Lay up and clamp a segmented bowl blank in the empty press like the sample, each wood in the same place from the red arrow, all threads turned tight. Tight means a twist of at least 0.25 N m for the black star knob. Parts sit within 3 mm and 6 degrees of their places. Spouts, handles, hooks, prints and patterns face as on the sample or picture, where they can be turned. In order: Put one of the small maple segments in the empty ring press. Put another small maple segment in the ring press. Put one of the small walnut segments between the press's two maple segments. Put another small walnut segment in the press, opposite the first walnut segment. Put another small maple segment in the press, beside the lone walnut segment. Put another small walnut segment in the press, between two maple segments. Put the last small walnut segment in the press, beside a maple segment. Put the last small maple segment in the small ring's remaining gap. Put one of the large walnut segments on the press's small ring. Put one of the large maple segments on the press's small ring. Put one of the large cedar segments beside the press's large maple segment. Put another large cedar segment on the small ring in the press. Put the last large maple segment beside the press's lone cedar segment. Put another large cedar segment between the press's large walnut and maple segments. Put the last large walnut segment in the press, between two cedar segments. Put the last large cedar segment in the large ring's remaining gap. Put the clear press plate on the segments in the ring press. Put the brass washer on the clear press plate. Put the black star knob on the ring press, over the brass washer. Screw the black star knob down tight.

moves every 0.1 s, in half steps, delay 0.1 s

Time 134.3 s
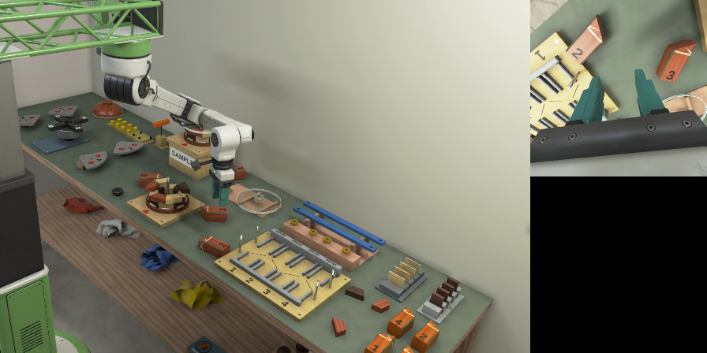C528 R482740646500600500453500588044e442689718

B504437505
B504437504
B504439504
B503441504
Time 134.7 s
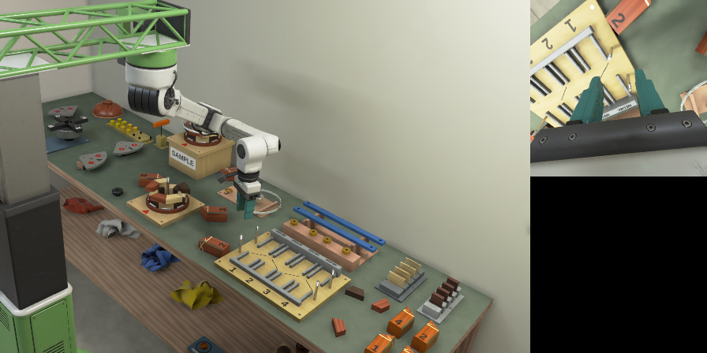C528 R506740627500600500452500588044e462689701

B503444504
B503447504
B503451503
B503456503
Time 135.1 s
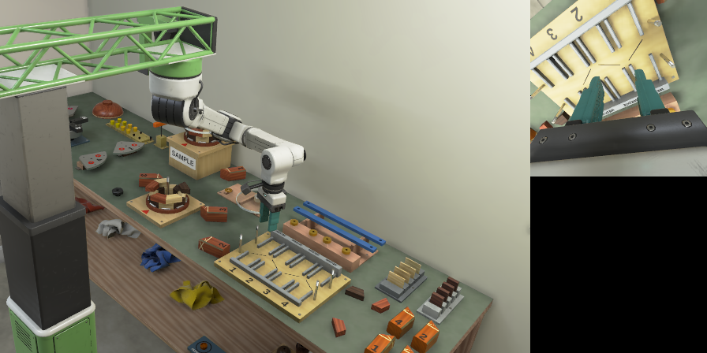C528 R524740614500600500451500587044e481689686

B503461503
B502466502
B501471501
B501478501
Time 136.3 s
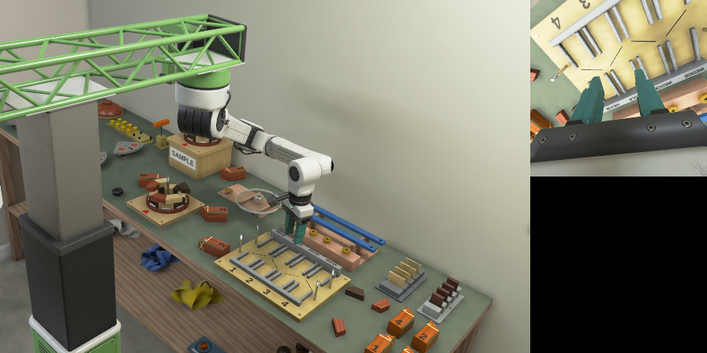C528 R542740601500600500450500587044e500689672

R557492478500498500500
R581506469500496500500
R593518463e575500454
R598524462500498500500e573498450
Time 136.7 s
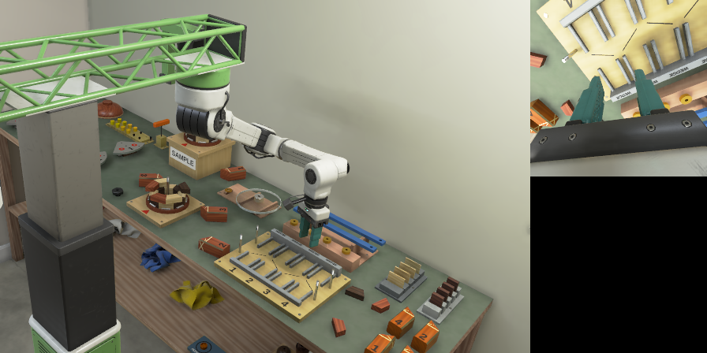C528 R556739596499600500449500586044e510689666

R598526462e569498445
R598528462501496497500e565498443
R598530462501496497500e563496440
R599530461499496498500e560496435
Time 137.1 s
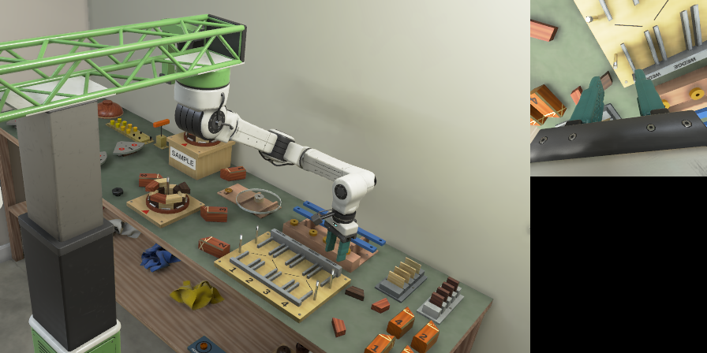C528 R577745588499600500447500585044e525688655

R600530463e559494430
R599532464501498497500e556492426
R596536463501496497500e552490421
R593540466e549490416
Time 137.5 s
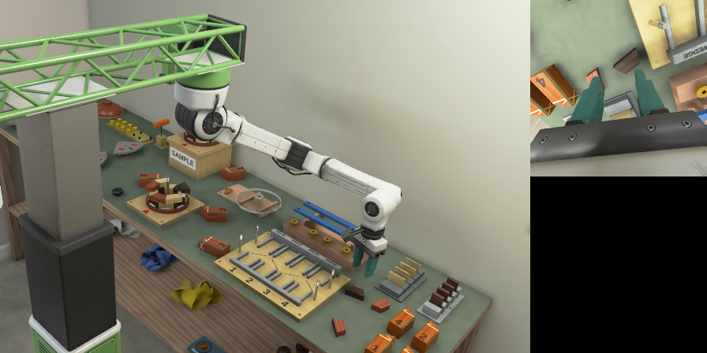C528 R598751580499600500445500584044e538687640

R580546472501498497500
R562548477501498497500
R539544486
R520536494
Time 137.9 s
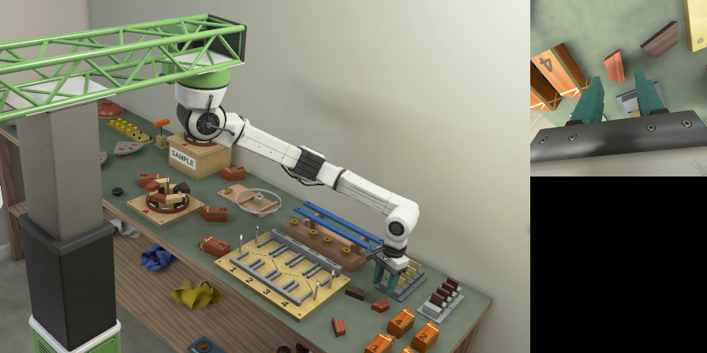C528 R613761574499600500443500582044e546686622

R507520500
R503508501
hold
hold
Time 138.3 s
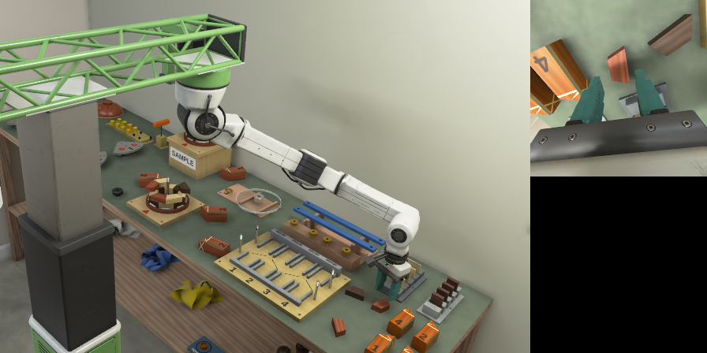C528 R614765574500600500443500582044e547687618

hold
R499514498500498500500
R499532498
R497548499
R500552500
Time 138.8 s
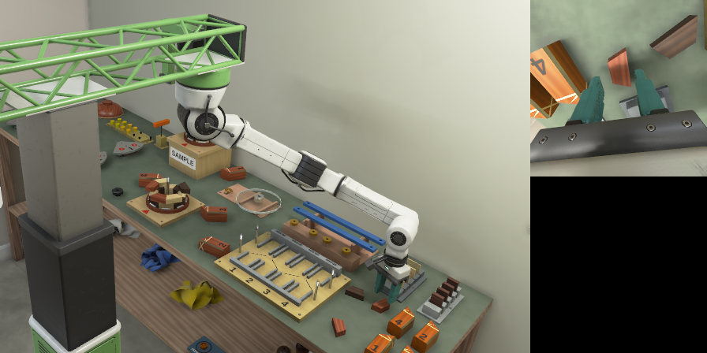C528 R614768573500600500443500582044e547688616

R500546500
R500532500
R498516501
R498504501
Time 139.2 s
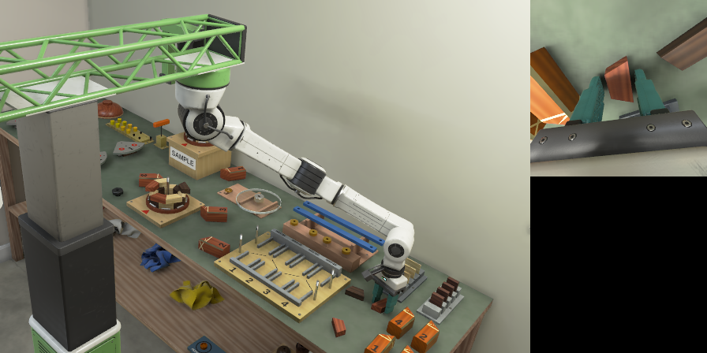C528 R614778573500600500443500582044e546691611

hold
R500498500500500500476
R500500500
hold
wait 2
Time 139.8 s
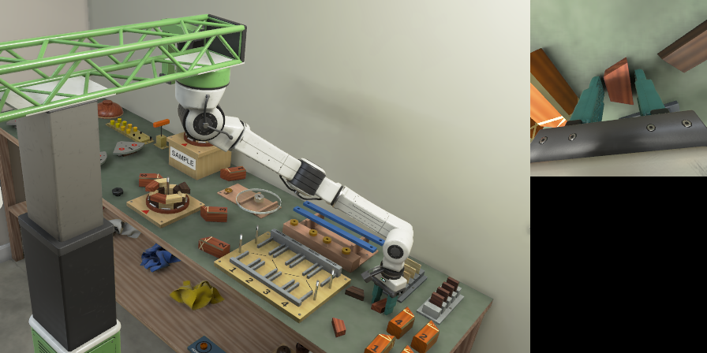C528 R614779573500600500443500582044e546691611

hold
hold
hold
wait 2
R500482500
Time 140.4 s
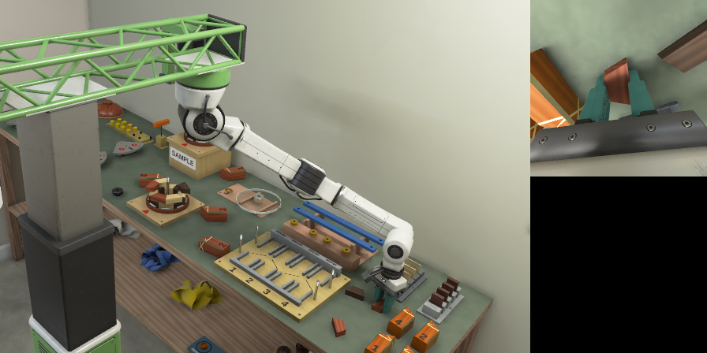C528 R614779573500600500443500582029e546691611

R498460501
R493432507500504500500e503478547
R483416514500510500500e499472566
R464416532500512500500
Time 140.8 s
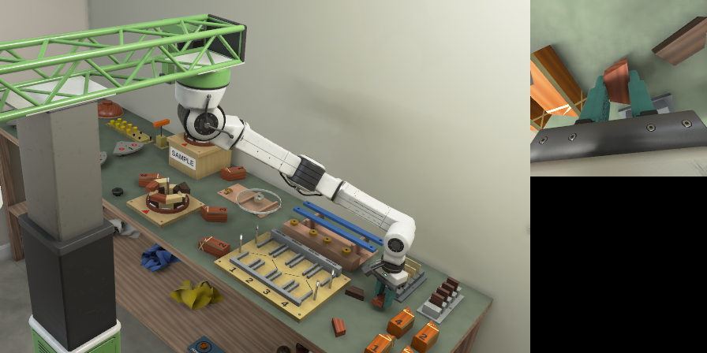C528 R613771574500600500444500583029e546689617

R443430551499512503500
R429450566499512503500
R420470571501512502500e441506598
R417486574501514502500e434506591
